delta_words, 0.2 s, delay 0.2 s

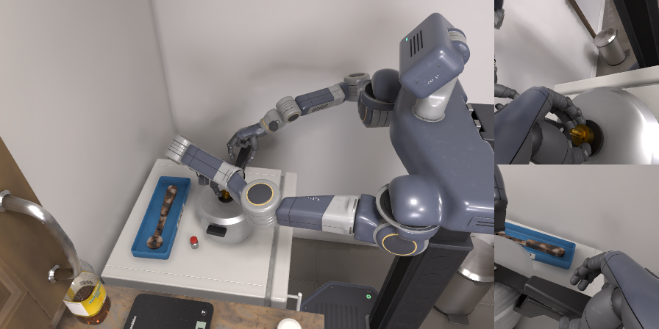R -40 890 984, -24 92 -31, -95 -17 26, 44, tips 15 17 125, 23 76 125, 7 76 125, -10 40 66, -21 39 60. L -87 882 815, 0 100 0, -91 0 -41, 22, tips 16 -28 124, 24 -66 125, 6 -64 125, -10 -43 56, -22 -42 51. Base. Camera 1894, -1 68 73, 100 2 0

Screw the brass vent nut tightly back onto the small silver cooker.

R right 0t500500500i500500501m500500500r500500500l500500500 L right 0 tipaway 0 open 10t500506500i500494500m500494500r500500500l500500500 B500500500
